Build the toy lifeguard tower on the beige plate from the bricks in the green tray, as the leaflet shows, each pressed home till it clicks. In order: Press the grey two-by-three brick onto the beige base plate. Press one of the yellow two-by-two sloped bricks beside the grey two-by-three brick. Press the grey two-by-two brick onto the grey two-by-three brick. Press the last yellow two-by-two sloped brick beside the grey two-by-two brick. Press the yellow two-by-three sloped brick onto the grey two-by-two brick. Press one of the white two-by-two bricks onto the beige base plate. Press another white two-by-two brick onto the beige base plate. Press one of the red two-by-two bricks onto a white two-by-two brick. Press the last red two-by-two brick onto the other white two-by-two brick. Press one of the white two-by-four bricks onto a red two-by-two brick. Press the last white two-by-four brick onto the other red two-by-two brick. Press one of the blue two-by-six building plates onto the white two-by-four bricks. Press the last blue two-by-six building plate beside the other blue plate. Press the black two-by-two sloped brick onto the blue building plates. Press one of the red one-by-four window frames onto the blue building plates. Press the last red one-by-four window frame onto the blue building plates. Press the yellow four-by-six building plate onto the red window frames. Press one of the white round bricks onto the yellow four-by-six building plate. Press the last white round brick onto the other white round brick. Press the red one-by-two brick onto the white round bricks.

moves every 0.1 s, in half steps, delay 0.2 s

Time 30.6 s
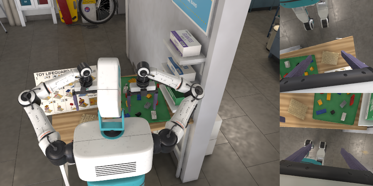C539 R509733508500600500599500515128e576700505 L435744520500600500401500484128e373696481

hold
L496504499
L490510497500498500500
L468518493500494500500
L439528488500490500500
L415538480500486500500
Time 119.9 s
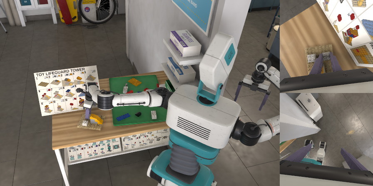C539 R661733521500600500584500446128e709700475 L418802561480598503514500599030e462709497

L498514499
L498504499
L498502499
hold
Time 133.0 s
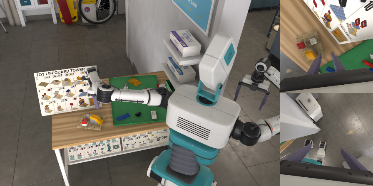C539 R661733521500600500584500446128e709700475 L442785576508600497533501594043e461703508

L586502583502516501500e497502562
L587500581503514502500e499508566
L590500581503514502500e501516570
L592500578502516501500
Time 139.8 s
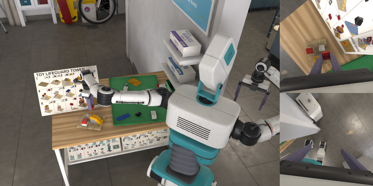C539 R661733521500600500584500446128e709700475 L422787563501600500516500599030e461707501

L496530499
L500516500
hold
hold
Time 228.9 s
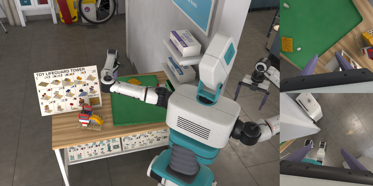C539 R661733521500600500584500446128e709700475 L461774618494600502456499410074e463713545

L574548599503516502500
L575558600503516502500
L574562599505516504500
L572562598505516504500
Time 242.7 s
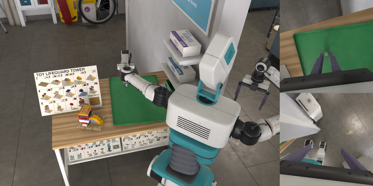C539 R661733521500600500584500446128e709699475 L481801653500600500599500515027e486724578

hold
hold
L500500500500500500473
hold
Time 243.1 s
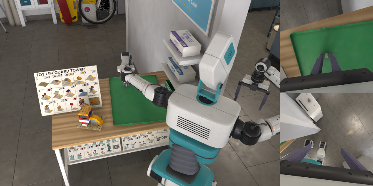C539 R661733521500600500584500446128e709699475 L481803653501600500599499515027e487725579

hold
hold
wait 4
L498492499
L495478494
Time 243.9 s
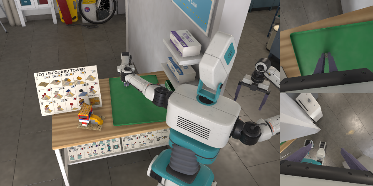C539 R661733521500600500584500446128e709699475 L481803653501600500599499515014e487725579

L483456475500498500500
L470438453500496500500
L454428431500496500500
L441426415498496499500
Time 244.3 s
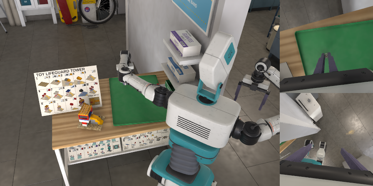C539 R661733521500600500584500446128e709699475 L477794647500600500599500517014e479721572

L437426404498494499500e438480409
L435428400498492499500e448490409
L432430400498494499500e459490410
L432438400497494498500e469488417
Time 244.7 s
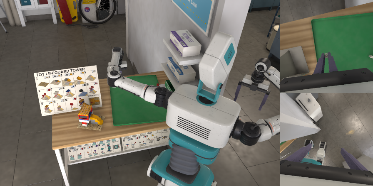C539 R661733521500600500584500446128e709700475 L463778627500600501598500521014e465717552

L433458401496494499500e476490421
L433480401497494500500e480494419
L433492401498494499500e486496415
L435498400498494499500e492484412
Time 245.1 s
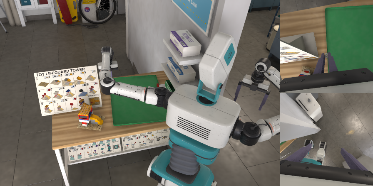C539 R661733521500600500584500446128e709700475 L448768606500600500597500525014e459715532

L433500401500494500500e497480416
L434500404500492500500
L435500403498492499500
L435502403499494502500
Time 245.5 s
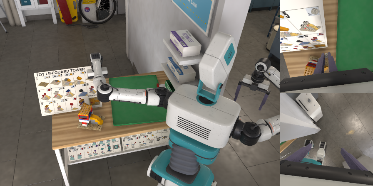C539 R661733521500600500584500446128e709699475 L434768584500600500595500530014e459712514

L432504403499494502500e509504444
L434510404500494500500
L441520415500494500500
L452524430499496502500
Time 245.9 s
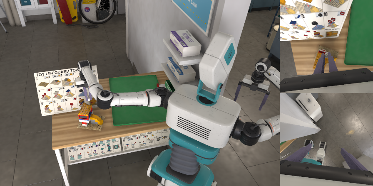C539 R661733521500600500584500446128e709700475 L419769562501600500594499535014e461712501

L469518455
L484508478499498502500
L494502491
hold
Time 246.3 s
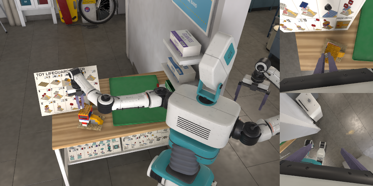C539 R661733521500600500584500446128e709700475 L412773552500600500593500537014e462713496

hold
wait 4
L500504503
L500506503
L500506500
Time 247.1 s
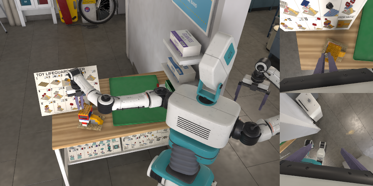C539 R661733521500600500584500446128e709700475 L412773551500600500593500537014e462713496

L500506500
hold
L503502500
hold
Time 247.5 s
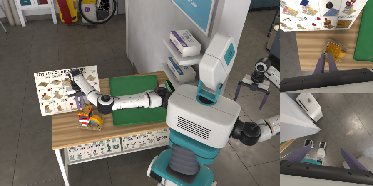C539 R661733521500600500584500446128e709700475 L412774552500600500593500537014e462714496

L500502497
hold
L496502499
L499500502
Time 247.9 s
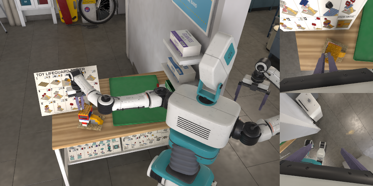C539 R661733521500600500584500446128e709700475 L412774551500600500593500537014e462714495

L500500503
L502500501
L503500500
hold
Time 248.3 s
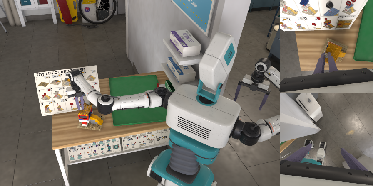C539 R661733521500600500584500446128e709700475 L412774551500600500593500537014e462714496

L500502500
L498506499
L498510499
L498510499e500510500
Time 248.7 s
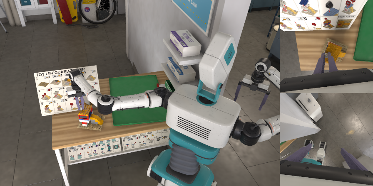C539 R661733521500600500584500446128e709700475 L412774551500600500593500537014e462714495

Le499508502
L500504500
L500502500
L498500499
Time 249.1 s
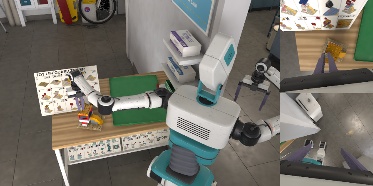C539 R661733521500600500584500446128e709700475 L412775551500600500593500537014e462715496

hold
hold
hold
L500500500500500500514
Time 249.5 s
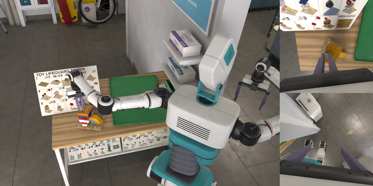C539 R661733521500600500584500446128e709700475 L412775551500600500593500537014e462715496

L500500500500500500510
hold
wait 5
L500490500
L502480501
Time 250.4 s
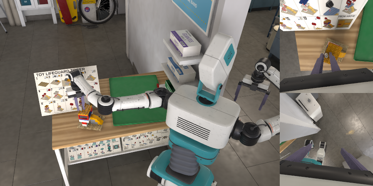C539 R661733521500600500584500446128e709700475 L412775551500600500593500537024e462715496

L502466501
L505460506
L520472520498498499500
L540490534497496498503e496496512
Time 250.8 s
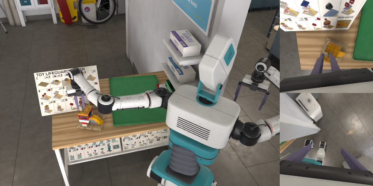C539 R661733521500600500584500446128e709700475 L412770551500600500593500537024e462711496

L561498552497496498500e495504514
L577500567497494498500e493502522
L588500572497494498500e492500531
L593500573497494498500e492496538
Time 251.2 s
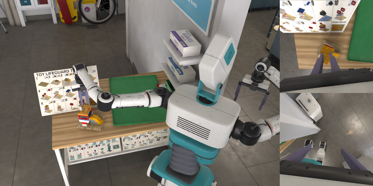C539 R661733521500600500584500446128e709700475 L423767561501600498592500540025e461711500

L594500572497494498500e491496546
L595500570495492496500e492500551
L595500567495492496500e495488554
L596500566497494498500e499472562
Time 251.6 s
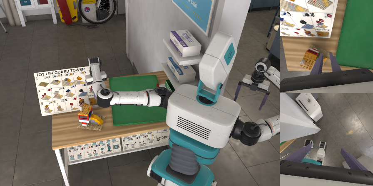C539 R661733521500600500584500446128e709700475 L443767577502600495590500544027e459710509

L599500565497494498500
L600502563498492496500
L599502561498492496500
L601504559496494495500
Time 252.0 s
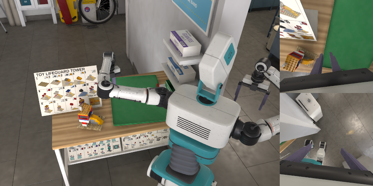C539 R661733521500600500584500446128e709700475 L465767591504600492587501549027e459706524

L605516557495494496500e512520581
L603530556497494498500e517528582
L604544554498494496500
L606556551498492496500
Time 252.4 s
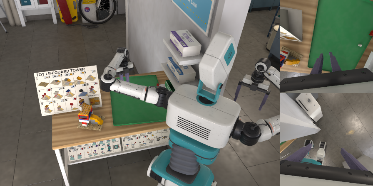C539 R661733521500600500584500446128e709700475 L487770604506599489584501554027e462710542

L606562548497492498500
L606560548498494496500
L607560547498494496500
L605556543498494496500
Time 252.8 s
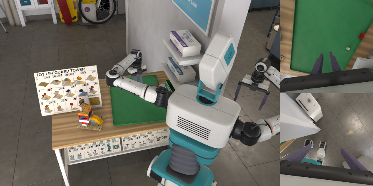C539 R661733521500600500584500446128e709700475 L511782615509599486581501558027e470717561

L594546537500494497500
L579534531500494497500
L550520520
L524508511
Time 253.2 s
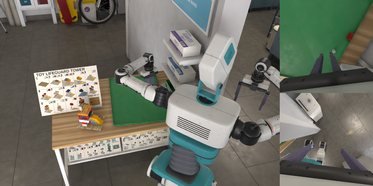C539 R661733521500600500584500446128e709700475 L533793624512598484579501562027e482725575

L509500504
hold
L500500500500500500500
hold
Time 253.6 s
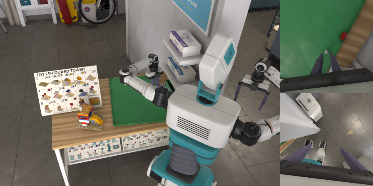C539 R661733521500600500584500446128e709700475 L538795626512598485578500562027e484726577

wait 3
L498518499
L498536499
L498538499
L498526499
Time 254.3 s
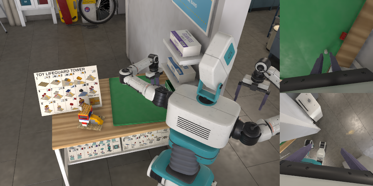C539 R661733521500600500584500446128e709700475 L538798626512598484578500562027e484727576

L500514500
hold
hold
L500498500500500500473
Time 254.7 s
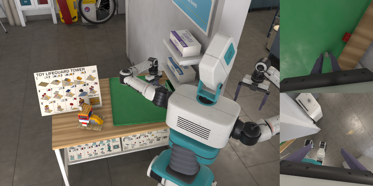C539 R661733521500600500584500446128e709700475 L538803626512598484578500562027e485728577

hold
hold
hold
hold
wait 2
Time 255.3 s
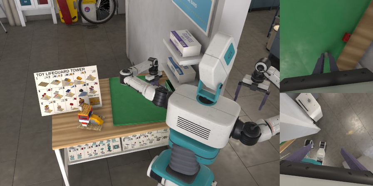C539 R661733521500600500584500446128e709700475 L538803626512598484578500562014e485728577

hold
L497492500
L491480498
L473458490500498500500
L450438480
L423428470500496500500
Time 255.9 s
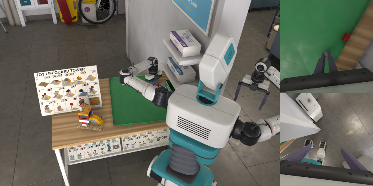C539 R661733521500600500584500446128e709700475 L536799625512598484578500563014e482726575

L406428463498496499500
L396428456498494499500
L393426453
L394426452497496500500e462474430
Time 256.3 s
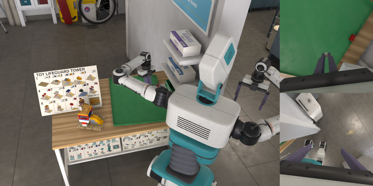C539 R661733521500600500584500446128e709700475 L518784618513598486576499565014e470716561

L395428450497494500500e467482426
L394438449499494502500e473482428
L395452447499496502500e481468431
L397472444497496500500e488452429
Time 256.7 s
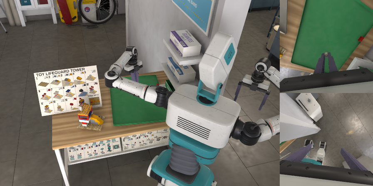C539 R661733521500600500584500446128e709700475 L495768608514598486573499568014e463711544

L398488443499494502500e492454430
L399498441e494472434
L401502439500496500500e499470440
L401500439500494500500e505466446
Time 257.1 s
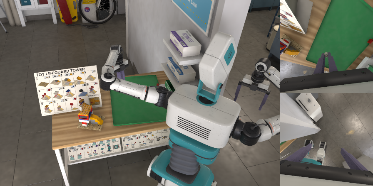C539 R661733521500600500584500446128e709700475 L472762595514598486570500571014e460702528

L400498437499494502500e504480454
L403500433499494502500
L405502433
L407500431499496502500
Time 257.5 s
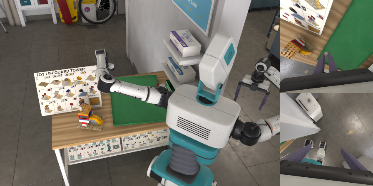C539 R661733521500600500584500446128e709700475 L450762581515598486568500574014e461698517

L406500428499494502500
L407504427500494503500e497512480
L412512428500496503500
L424522434499496502500
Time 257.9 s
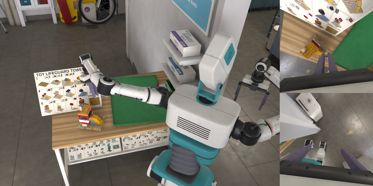C539 R661733521500600500584500446128e709700475 L429762566516598487564499577014e461699512

L438526447499496502500
L459518465
L480508483
L494502495499500502500
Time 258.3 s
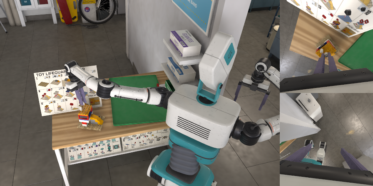C539 R661733521500600500584500446128e709700475 L414767552517598488562499579014e460702512

hold
hold
L500500500
hold
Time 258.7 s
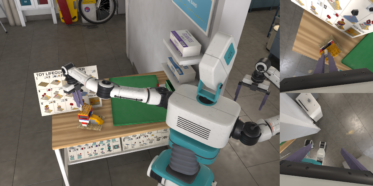C539 R661733521500600500584500446128e709700475 L412767551516598487562500578014e460702512

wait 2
L499504502
L499506502
L497508500
L498506499
L502504501
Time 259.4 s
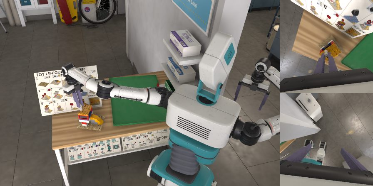C539 R661733521500600500584500446128e709700475 L412769551516598487562500578014e460703513

L504500501
L504500498
hold
L498502499
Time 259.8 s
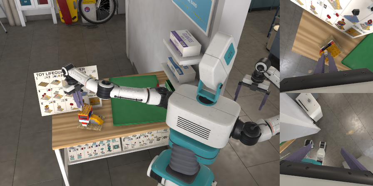C539 R661733521500600500584500446128e709700475 L412769551516598487562500578014e460703512

L496502499
hold
L499502502
L500502503
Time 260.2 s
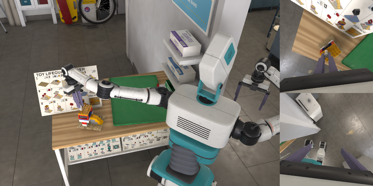C539 R661733521500600500584500446128e709700475 L412769551516598488562500578014e460703512

L502502504
L502502501
L501504498
L500508497
L498510499
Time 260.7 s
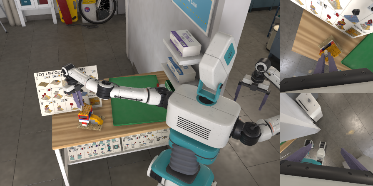C539 R661733521500600500584500446128e709700475 L412769551516598487562500578014e460703512

L500510500
L500506500
L500504500
L500500500
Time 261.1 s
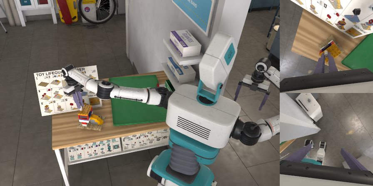C539 R661733521500600500584500446128e709700475 L412770551516598488562500579014e460703512

hold
hold
L500500500500500500514
L500500500500500500510
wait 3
